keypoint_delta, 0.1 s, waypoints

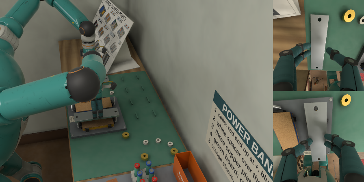R -149 787 967, 0 100 1, 24 1 -97, 31, tips 0 -25 146, 12 23 147, -12 23 147. L -213 817 1300, 0 100 0, 25 0 -97, 40, tips 0 29 145, 12 -28 146, -12 -28 147. Base. Camera 1690, 1 58 82, 100 -1 0

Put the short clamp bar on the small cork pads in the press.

R499504502506500482500499510t500526489i500481493m500481493 L500500501501499494499501503t500500500i500500501m500500501 B500500500
